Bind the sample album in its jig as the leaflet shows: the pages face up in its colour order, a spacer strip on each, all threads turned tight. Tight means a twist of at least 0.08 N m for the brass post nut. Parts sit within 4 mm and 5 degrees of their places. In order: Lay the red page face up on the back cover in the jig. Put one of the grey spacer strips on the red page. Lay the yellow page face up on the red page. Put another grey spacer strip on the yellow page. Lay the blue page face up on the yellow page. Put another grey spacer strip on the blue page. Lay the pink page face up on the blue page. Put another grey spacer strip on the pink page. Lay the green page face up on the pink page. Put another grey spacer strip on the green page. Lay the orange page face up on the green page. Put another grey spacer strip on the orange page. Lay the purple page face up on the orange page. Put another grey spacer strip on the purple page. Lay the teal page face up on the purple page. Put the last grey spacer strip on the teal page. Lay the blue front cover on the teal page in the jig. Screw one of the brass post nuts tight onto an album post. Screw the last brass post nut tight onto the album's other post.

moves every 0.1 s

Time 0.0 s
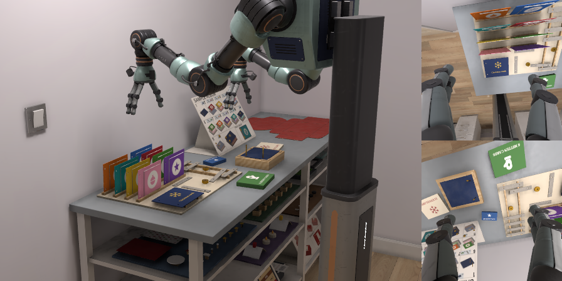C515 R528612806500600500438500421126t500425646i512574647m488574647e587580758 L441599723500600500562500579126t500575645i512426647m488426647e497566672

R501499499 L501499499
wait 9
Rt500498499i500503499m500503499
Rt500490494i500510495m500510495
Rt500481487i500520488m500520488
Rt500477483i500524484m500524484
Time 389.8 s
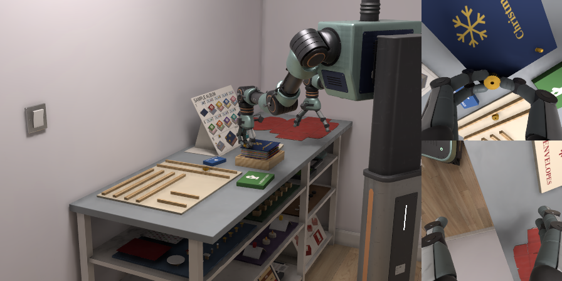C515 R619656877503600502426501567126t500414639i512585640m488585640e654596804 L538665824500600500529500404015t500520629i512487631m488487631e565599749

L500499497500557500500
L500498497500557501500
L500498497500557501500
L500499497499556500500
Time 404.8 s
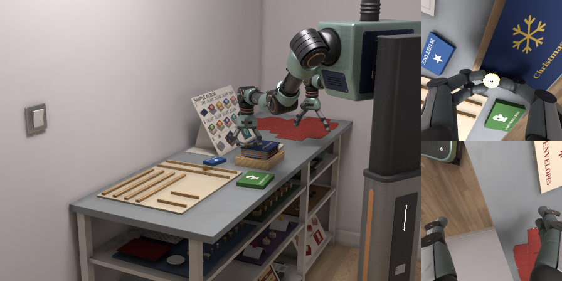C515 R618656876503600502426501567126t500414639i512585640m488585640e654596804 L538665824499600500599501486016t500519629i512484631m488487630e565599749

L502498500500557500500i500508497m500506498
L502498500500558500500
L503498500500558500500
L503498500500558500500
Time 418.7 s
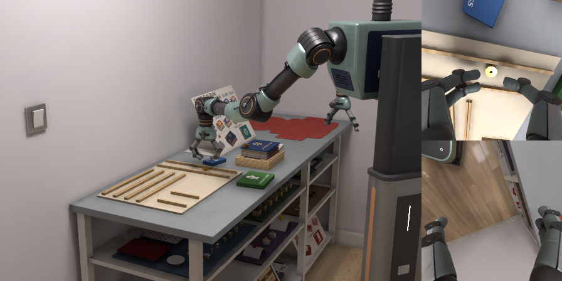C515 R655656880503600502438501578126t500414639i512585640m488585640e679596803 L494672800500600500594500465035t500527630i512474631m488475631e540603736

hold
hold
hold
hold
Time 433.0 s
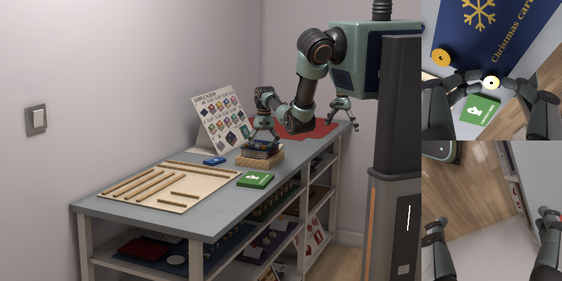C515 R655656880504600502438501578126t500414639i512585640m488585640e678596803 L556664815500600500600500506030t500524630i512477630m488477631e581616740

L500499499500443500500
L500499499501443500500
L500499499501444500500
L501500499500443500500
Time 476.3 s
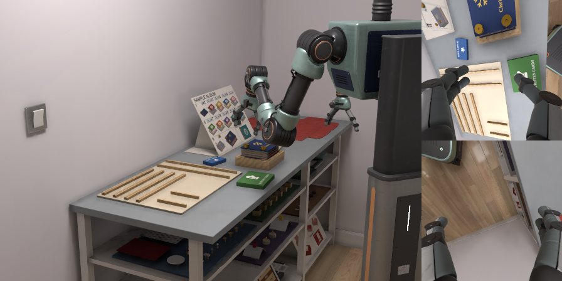C515 R655656880504600502438501578126t500414639i512585640m488585640e678596803 L535635794486596524572526436079t500549645i512452646m488452646e559620713

hold
hold
hold
hold
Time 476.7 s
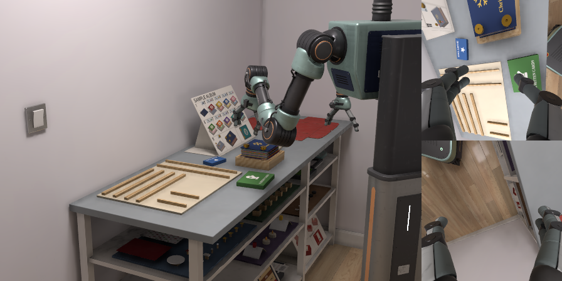C515 R655656880504600502438501578126t500414639i512585640m488585640e678596803 L535635794486596524572526436079t500549645i512452646m488452646e559620713

hold
hold
hold
hold
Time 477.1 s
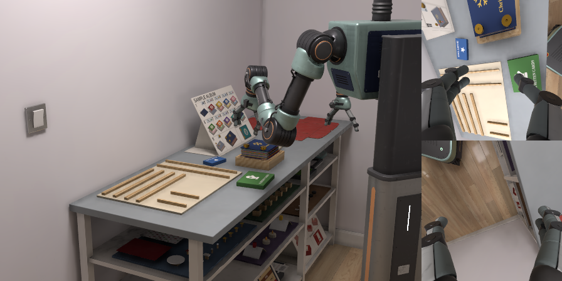C515 R655656880504600502438501578126t500414639i512585640m488585640e678596803 L535635794486596524572526436079t500549645i512452646m488452646e559620713

done
